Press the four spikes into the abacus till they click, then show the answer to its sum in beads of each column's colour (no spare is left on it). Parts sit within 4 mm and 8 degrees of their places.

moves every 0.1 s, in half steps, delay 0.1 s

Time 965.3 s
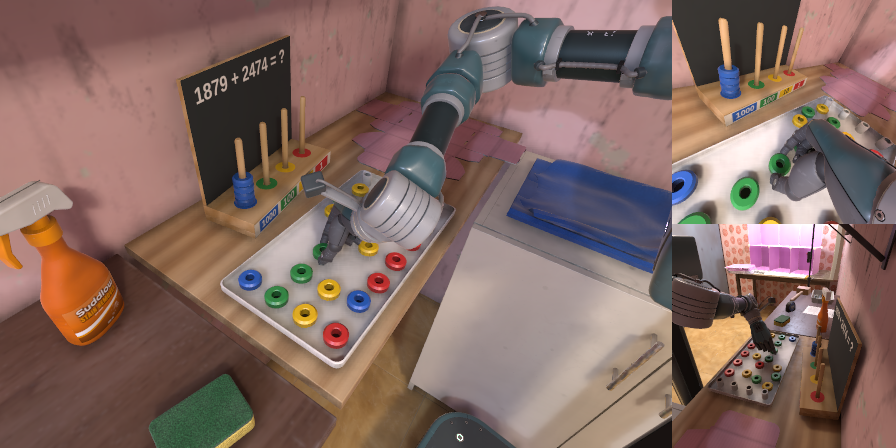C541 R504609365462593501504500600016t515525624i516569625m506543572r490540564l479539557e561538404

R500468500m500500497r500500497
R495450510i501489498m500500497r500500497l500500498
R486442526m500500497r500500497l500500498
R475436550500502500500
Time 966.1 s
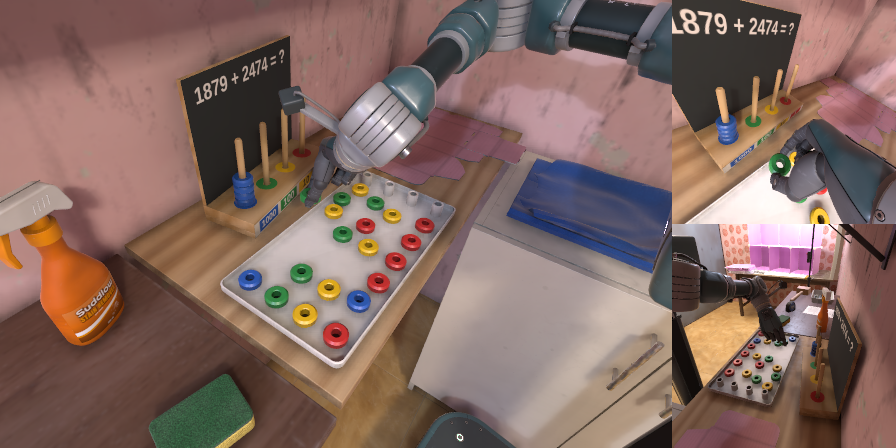C541 R496588381463593502507501600016t515525624i516569625m507544565r490541558l479540552e567525411

R458430582501508501500m500501498r499501499l500501499
R456432579500508500500
R452436574501508499500
R456446565503506500500r500502499
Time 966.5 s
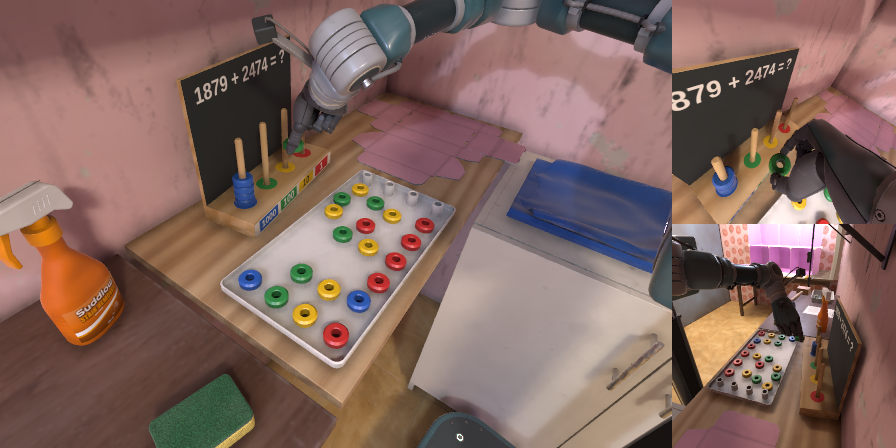C541 R488574398463593503512501599016t515525624i516569625m506544563r490541557l478541551e571516414

R464462547501504501500
R478478526501504501500
R490490509
hold
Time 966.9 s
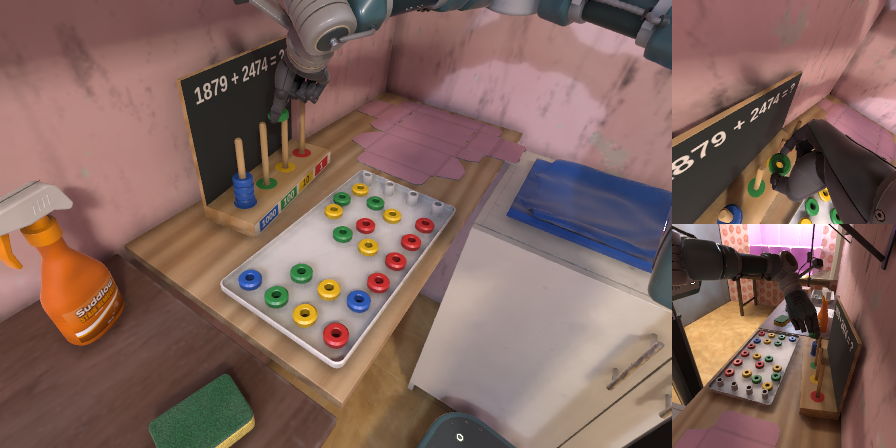C541 R481567407463593505515500599016t515525624i516569625m506545563r490543556l478541551e570513413

hold
hold
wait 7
R497500494
R495500494
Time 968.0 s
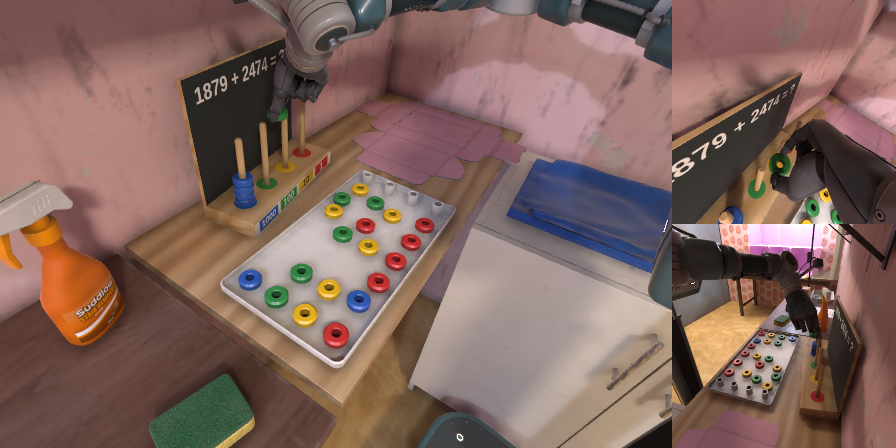C541 R481567407463593506515500599016t515525624i516569625m506545563r490543556l478541551e570512413

R490500493
R489500494
R489500494
R489500494
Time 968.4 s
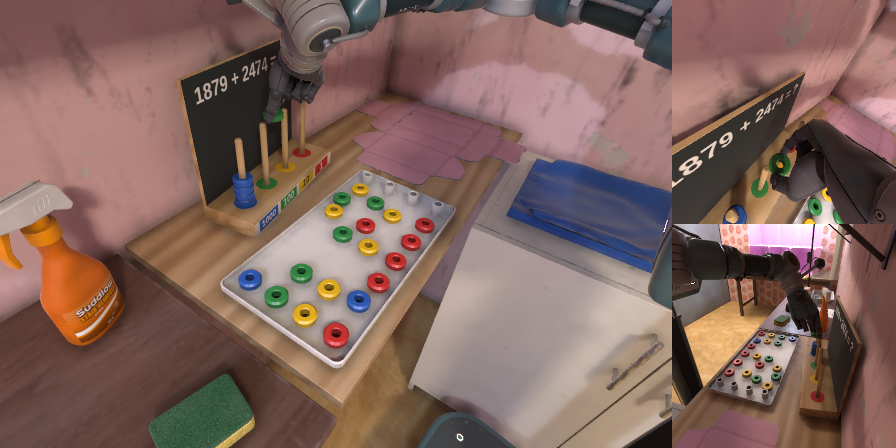C541 R479568406463593506515500599016t515525624i516569625m506545563r490543556l478541551e569513412

R490500493
R492500494
R490500495
R489500494
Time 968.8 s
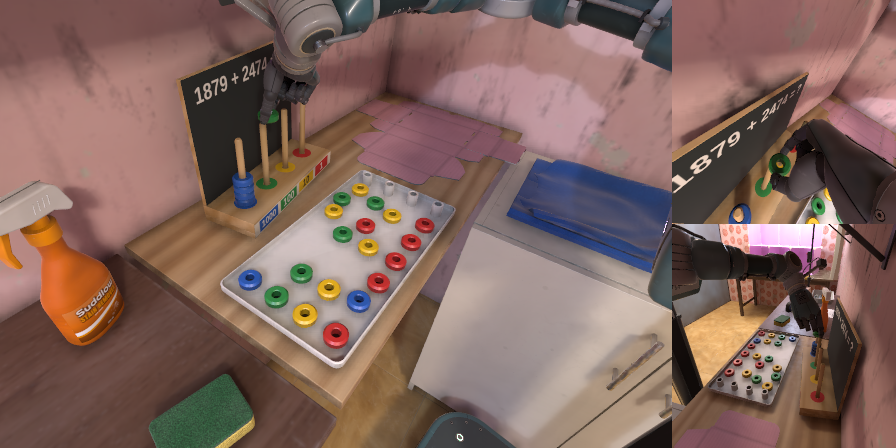C541 R477568406463593506515500599016t515525624i516569625m506545563r490543556l478541551e567513411

R489500494
R490500493
R493502495
R496506496
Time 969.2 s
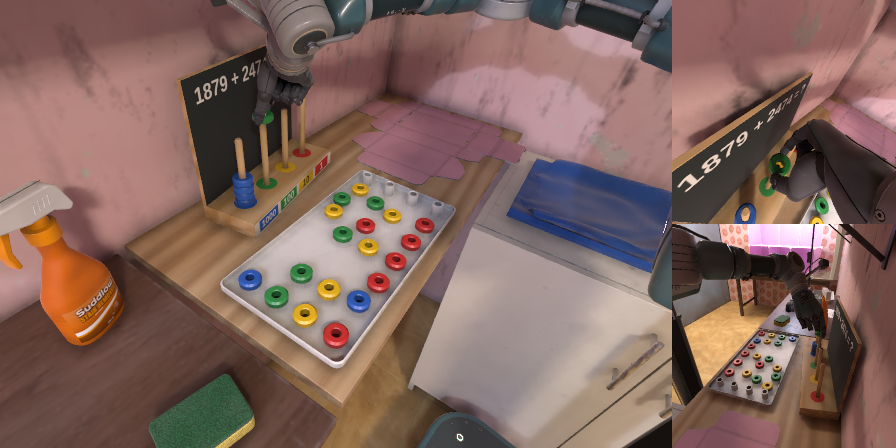C541 R475568405463593506515500599016t515525624i516569625m506545563r490543556l478541551e565513409

R500508497
R500510497
R500510497
R500510497
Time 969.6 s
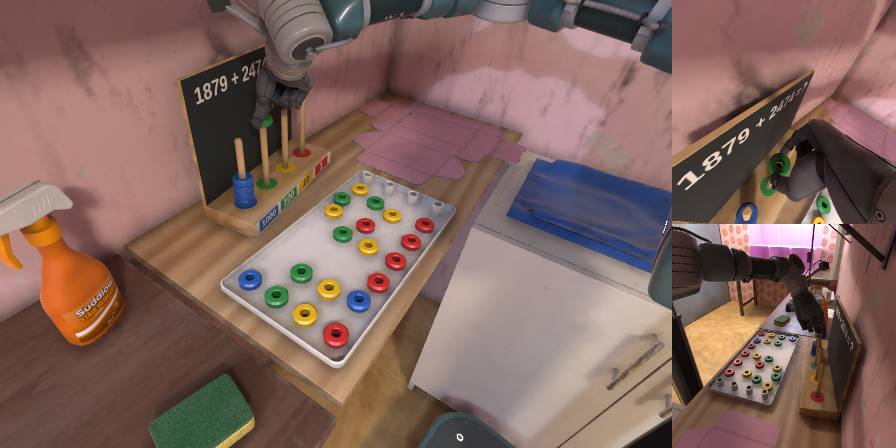C541 R474570405463593506515500599016t515525624i516569625m506545563r490543556l478541551e565514409

R502508496
hold
Rt503511498
hold
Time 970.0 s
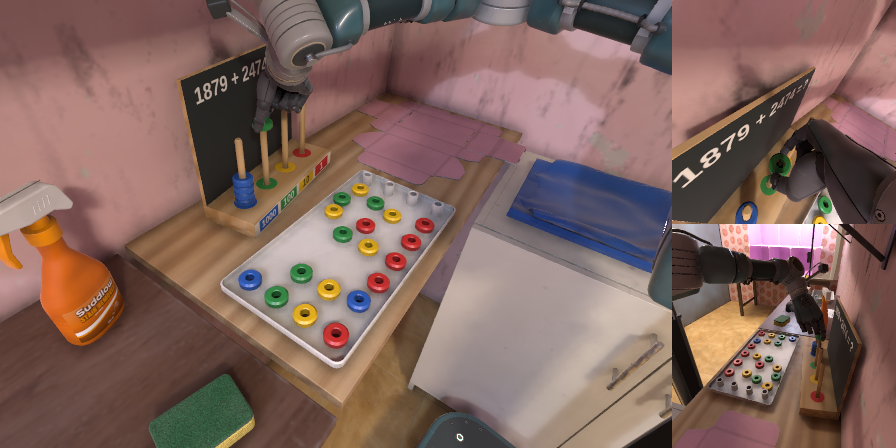C541 R474571405463593506515500599016t515525624i516569625m506545563r490543556l478541551e564515409

hold
R500518497
R500538497t500510498
R500558497
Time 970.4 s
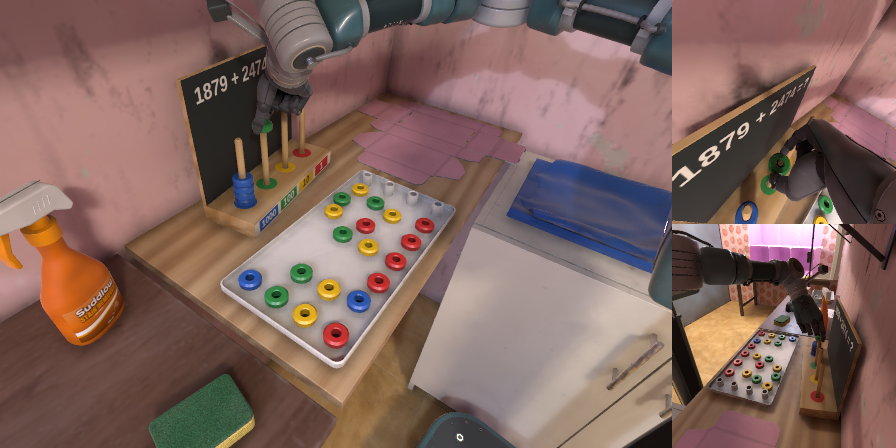C541 R474574405463593506515500599016t517525624i516569625m506545563r490543556l478541551e564516409

R499564499
R501578499
R501582499
R501574499
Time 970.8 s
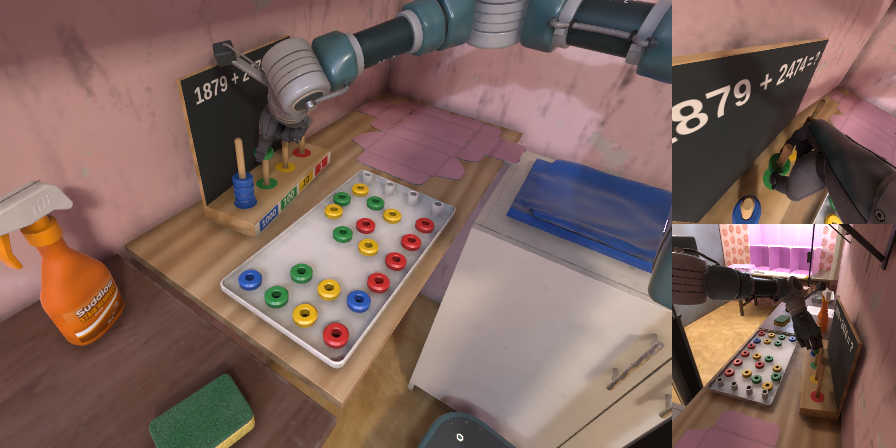C541 R474588405463593506515500599016t516525624i516569625m506545563r490543556l478541551e563523408

R501556499
R502540496
R502530496
R500518497
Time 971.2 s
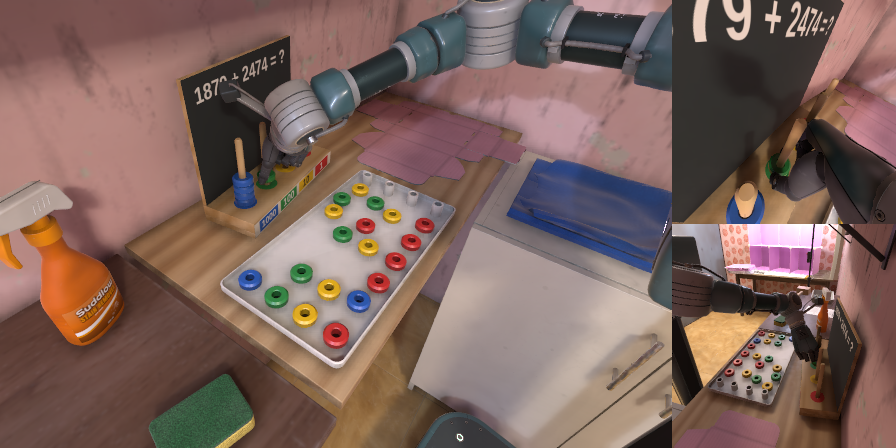C541 R474599405463593506515500599017t516525624i516569625m506545563r490543556l478541551e562530407

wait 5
R501498499
hold
hold
Rt500508498i500492498
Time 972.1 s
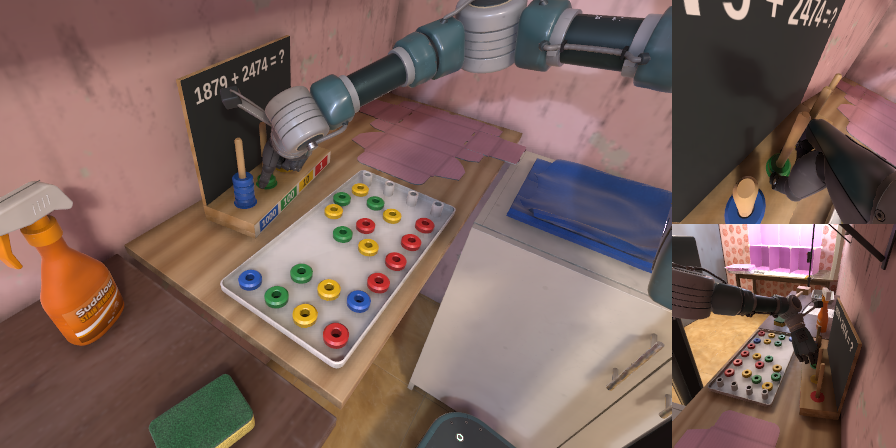C541 R474601405463593506515500599017t516525624i516569625m506545563r490543556l478541551e562531407

Rt500503500i500497500
Rt500499500i500501500
Rt500499500i501501500
Rt500498500i500502500
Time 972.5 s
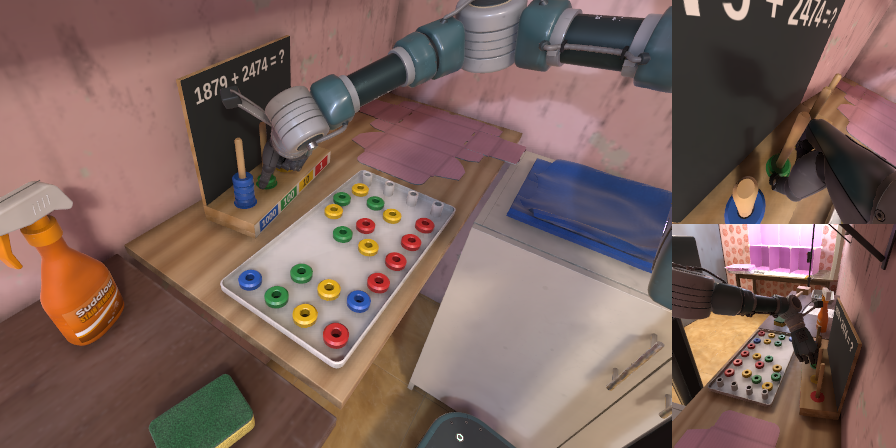C541 R474601405463593506515500599019t516523625i515570625m506545563r490543556l478541551e562531407

Rt500498500i500502500
Rt500494500i500505500m500500502r500499501l500499501
Rt500495500m500499506r500500503l500499504
Rm500498507r500499504l500499503
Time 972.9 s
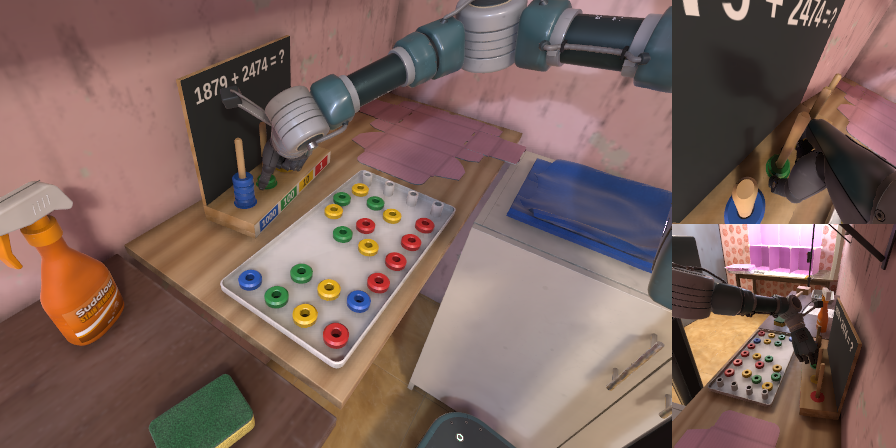C541 R474601405463593506515500599024t516520625i515574625m506544564r490543557l478541552e562531407

Rm500499507r500497505l501499506
R503496497t499500500m500500505r500498506
R517486495m500501504l501499504
R534474490500498500500r500501503l500500502
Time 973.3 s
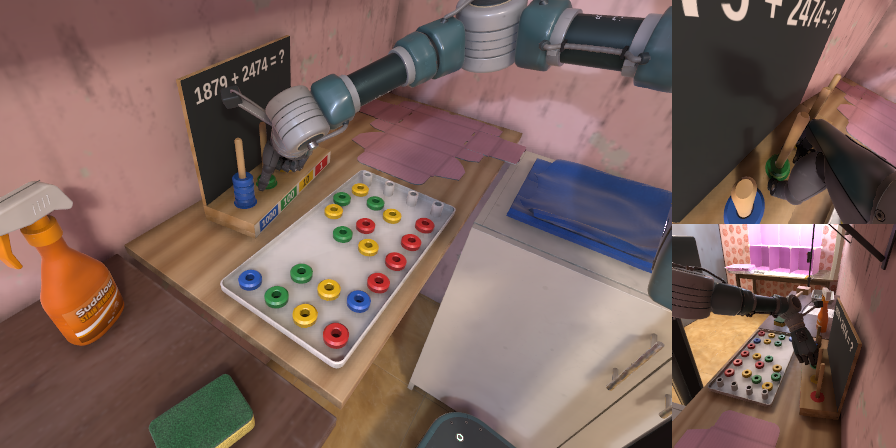C541 R475601405463593506515500599027t515517625i516576625m506543572r490540563l479539558e562531407

R550474481500492500500r500500502
R558482471500488500500
R567496452501478499500
R573504438501472499500
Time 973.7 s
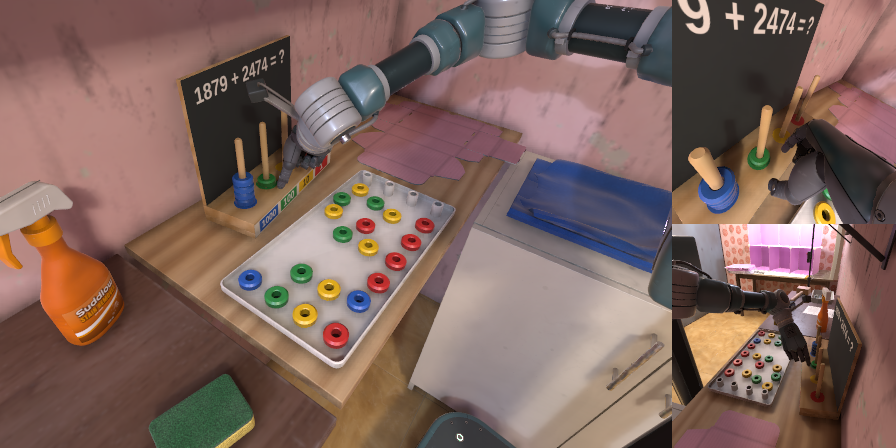C541 R485596401462593504509500600027t515518625i516576625m506544574r490540566l478539559e568527413

R581512428499468499500
R580512427499468499500
R578514428499468499500
R569512434500470500500
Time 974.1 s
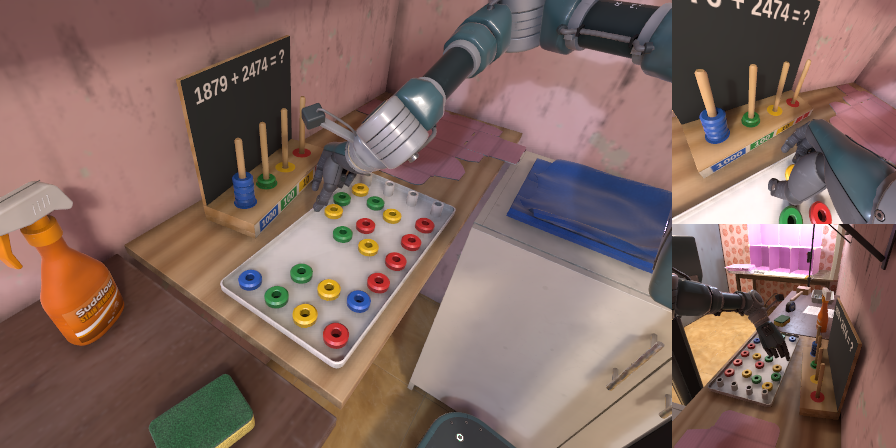C541 R502598387463593495487500599027t515518625i516576625m506544574r490540566l478539559e577526418

R555510447500478500500
R538508462500484500500
R521504478
hold
